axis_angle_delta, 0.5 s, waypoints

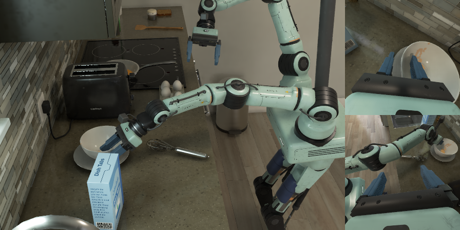R 388 26 259, 15 77 -62, 99 -9 14, 94. L 742 319 62, 79 24 -56, 34 -93 9, 45. Camera 556 1459 924, -3 -85 -53, -100 5 -2

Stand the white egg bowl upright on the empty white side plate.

right position: 0.0 0.0 -0.1; rotation: -0.18 -0.67 -0.72 0.5; gripper: 9.4
left position: -8.1 -1.6 6.0; rotation: -0.08 0.72 -0.69 0.5; gripper: 9.4
